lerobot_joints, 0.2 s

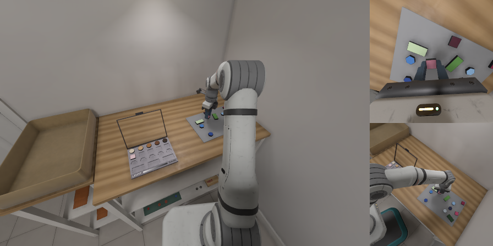R joints 7 34 89 1 56 -56, 642 -68 857, 1 1 -100, 75 -66 0, 26. Torso joints 372. Base. Camera 6 142 1408, 72 -7 -69, -9 -100 0
{"j1.pos": 6.9, "j2.pos": 33.9, "j3.pos": 89.5, "j4.pos": 0.8, "j5.pos": 56.2, "j6.pos": -56.1, "grip.pos": 24, "t1.pos": 371.8, "forward.pos": 0.0, "left.pos": 0.0, "turn_left.pos": 0.0}

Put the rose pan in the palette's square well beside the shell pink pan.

{"j1.pos": 2.5, "j2.pos": 29.3, "j3.pos": 95.2, "j4.pos": 0.7, "j5.pos": 55.2, "j6.pos": -48.7, "grip.pos": 19, "t1.pos": 371.7, "forward.pos": 0.0, "left.pos": 0.0, "turn_left.pos": 0.0}
